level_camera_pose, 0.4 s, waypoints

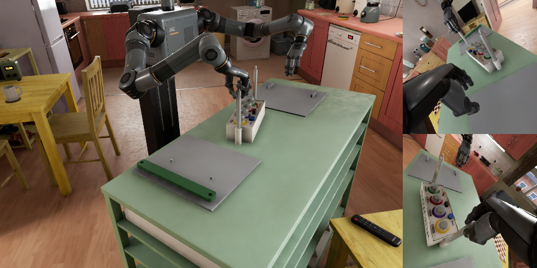R 117 427 1047, 4 100 2, 94 -5 35, 9, tips 17 36 123, 25 61 124, 6 62 124, -14 43 56. L 418 462 1402, 0 100 0, 49 0 87, 43, tips 16 -17 124, 26 -76 125, 6 -76 124, -13 -40 66. Base. Camera 1512, -3 49 87, 100 5 0
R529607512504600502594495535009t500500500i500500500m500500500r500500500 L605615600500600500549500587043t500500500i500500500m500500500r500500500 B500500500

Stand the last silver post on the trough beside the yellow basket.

R529608512504600502594495535000t503522491i499488496m500488495r500498501 L605616600500600500548500588043r500500499
